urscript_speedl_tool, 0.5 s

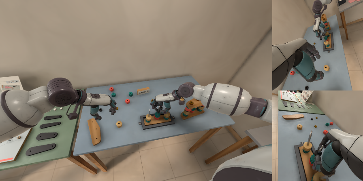R 160 641 447, -12 97 -20, -86 0 52, 9, tips 25 38 133, 26 78 135, 9 56 78. L -166 499 329, 0 100 0, -81 0 -59, 50, tips 21 -23 153, 34 -93 155, 9 -93 155. Camera 1528, 0 70 72, 100 0 0

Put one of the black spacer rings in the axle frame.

speedl(in_tool([-0.013, 0.000, 0.058, 0.00, 0.00, 0.00]), a=5) # right
rq_move(240) # right
set_thumb([-0.001, -0.010, 0.005]) # right
set_index([-0.001, 0.012, 0.004]) # right
set_middle([0.000, 0.000, 0.000]) # right
speedl(in_tool([0.000, 0.000, 0.000, 0.00, 0.00, 0.00]), a=5) # left
rq_move(147) # left
set_thumb([0.000, 0.000, 0.000]) # left
set_index([0.000, 0.000, 0.000]) # left
set_middle([0.000, 0.000, 0.000]) # left
